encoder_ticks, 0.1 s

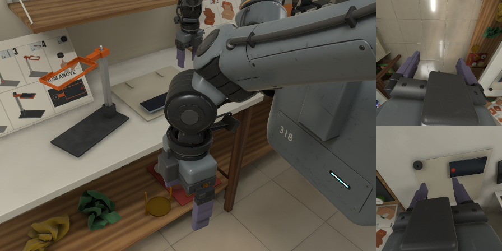R joints 34 137 -103 97 -30 32 -42, -58 -740 175, 0 -1 -100, 97 25 0, 64. L joints 144 -1 -114 116 -42 38 -147, 315 -58 304, 0 0 -100, 0 -100 0, 94. Torso joints 512. Base. Camera 511 275 771, -39 -68 -62, -88 47 5
2433,3611,881,3147,1712,2408,1575,64,3687,2035,754,3373,1570,2478,373,94,512,0,0,2048

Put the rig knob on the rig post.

2443,3573,758,3112,1826,2398,1356,64,3688,2035,754,3373,1569,2479,373,94,512,0,0,2048
